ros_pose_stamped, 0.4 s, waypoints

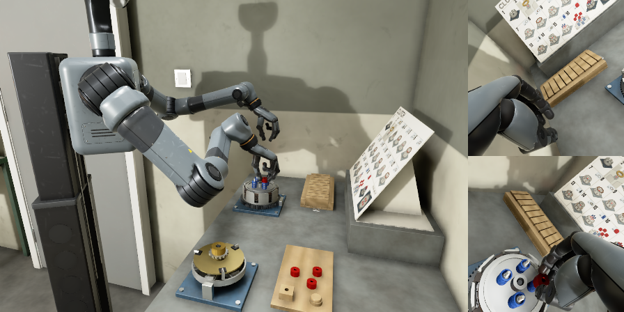R 534 21 121, -1 1 -100, 99 -10 -1, 15, tips 15 32 123, 25 64 125, 6 62 124, -13 41 59. L 625 254 204, 0 1 -100, -86 51 0, 13, tips 17 -32 124, 25 -62 124, 6 -61 124, -13 -40 66. Base. Camera 194 -963 524, 22 93 -30, 97 -23 -1
right_pose: {position: {x: 0.5338, y: 0.0212, z: 0.1208}, orientation: {x: -0.743, y: -0.670, z: 0.001, w: 0.005}}
right_gripper: {position: 0.0146}
right_thumb: {thumb_x: 0.0152, thumb_y: 0.0316, thumb_z: 0.1234}
right_index: {index_x: 0.0250, index_y: 0.0636, index_z: 0.1249}
right_middle: {middle_x: 0.0056, middle_y: 0.0616, middle_z: 0.1238}
right_ring: {ring_x: -0.0133, ring_y: 0.0407, ring_z: 0.0591}
left_pose: {position: {x: 0.6249, y: 0.2544, z: 0.2045}, orientation: {x: -0.495, y: 0.869, z: 0.004, w: 0.003}}
left_gripper: {position: 0.0128}
left_thumb: {thumb_x: 0.0168, thumb_y: -0.0321, thumb_z: 0.1236}
left_index: {index_x: 0.0248, index_y: -0.0616, index_z: 0.1243}
left_middle: {middle_x: 0.0056, middle_y: -0.0614, middle_z: 0.1243}
left_ring: {ring_x: -0.0131, ring_y: -0.0398, ring_z: 0.0664}
base: {forward: 0.0000, left: 0.0000, turn_left: 0.000}

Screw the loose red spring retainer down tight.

right_pose: {position: {x: 0.5337, y: 0.0222, z: 0.1262}, orientation: {x: -0.602, y: -0.799, z: -0.001, w: 0.000}}
right_gripper: {position: 0.0189}
right_thumb: {thumb_x: 0.0150, thumb_y: 0.0297, thumb_z: 0.1234}
right_index: {index_x: 0.0251, index_y: 0.0661, index_z: 0.1246}
right_middle: {middle_x: 0.0056, middle_y: 0.0639, middle_z: 0.1239}
right_ring: {ring_x: -0.0132, ring_y: 0.0402, ring_z: 0.0599}
left_pose: {position: {x: 0.6255, y: 0.2548, z: 0.2036}, orientation: {x: -0.495, y: 0.869, z: 0.004, w: 0.003}}
left_gripper: {position: 0.0138}
left_thumb: {thumb_x: 0.0169, thumb_y: -0.0322, thumb_z: 0.1236}
left_index: {index_x: 0.0246, index_y: -0.0616, index_z: 0.1243}
left_middle: {middle_x: 0.0056, middle_y: -0.0613, middle_z: 0.1242}
left_ring: {ring_x: -0.0133, ring_y: -0.0398, ring_z: 0.0660}
base: {forward: 0.0000, left: -0.0001, turn_left: 0.000}
